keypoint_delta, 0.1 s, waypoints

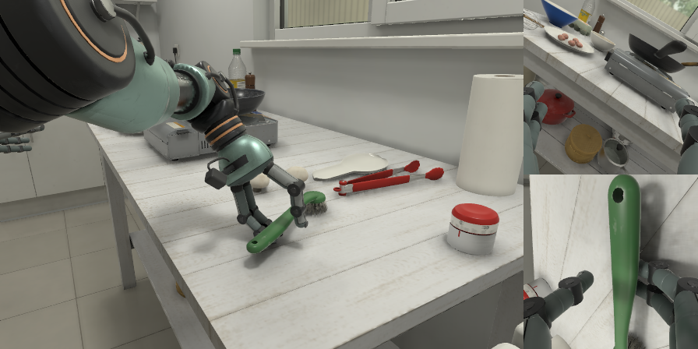R 33 257 509, 54 82 -21, -71 58 40, 35, tips 0 -26 146, 12 26 147, -12 26 147. L -600 218 944, 69 7 72, 67 -44 -60, 126, tips 0 75 145, 12 -74 147, -12 -74 147. Camera 1093, 0 33 94, 100 1 0

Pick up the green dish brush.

R526492481462543541456514542t500500500i500500500m500500500 L500500500
